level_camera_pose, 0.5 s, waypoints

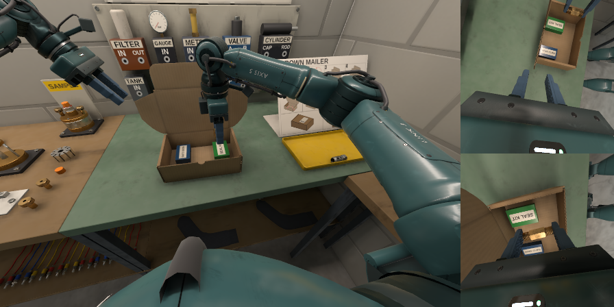R -36 276 393, 1 100 -1, 18 -1 -98, 57. L -314 175 431, 52 85 13, 21 3 -98, 34. Base. Head -13 42. Camera 396, 0 67 74, 100 0 0
R491569348501600499518499402057 L422544358552585513521503402034 B500500500 E500500

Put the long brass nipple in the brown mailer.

R472581346501600500518500402050
